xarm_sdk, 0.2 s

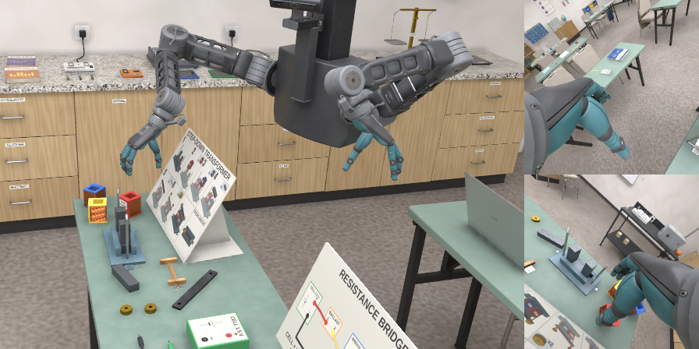R 545 -237 203, -3 3 -100, 98 -18 -3, 84, tips 15 -3 124, 21 96 125, 4 97 125, -12 97 122. L 408 497 433, 14 1 -99, 65 -76 9, 96, tips 15 12 123, 21 -106 124, 4 -106 125, -13 -107 122. Base. Camera 1577 1242 1024, -66 -62 -42, -71 70 8
right.set_servo_cartesian([545.2, -237.3, 202.7, -178.0, -1.1, 79.5])
right.set_gripper_position(747)
right.move_thumb(15.2, -2.9, 124.4)
right.move_index(21.0, 96.4, 125.4)
right.move_middle(4.0, 96.7, 125.3)
right.move_ring(-12.5, 96.8, 121.6)
left.set_servo_cartesian([407.6, 497.0, 432.6, 175.1, -6.6, 41.3])
left.set_gripper_position(850)
left.move_thumb(15.0, 12.0, 123.1)
left.move_index(21.1, -105.7, 124.2)
left.move_middle(4.0, -106.2, 125.3)
left.move_ring(-12.6, -106.9, 121.6)
base.move(0.0, 0.0, 0.0)

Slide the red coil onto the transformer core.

right.set_servo_cartesian([541.7, -271.1, 162.6, -178.5, -0.6, 86.2])
right.set_gripper_position(748)
right.move_thumb(15.2, -3.2, 124.7)
right.move_index(21.0, 96.6, 125.4)
right.move_middle(4.0, 96.5, 125.3)
right.move_ring(-12.5, 97.2, 121.7)
left.set_servo_cartesian([407.6, 497.0, 432.8, 175.2, -6.6, 41.3])
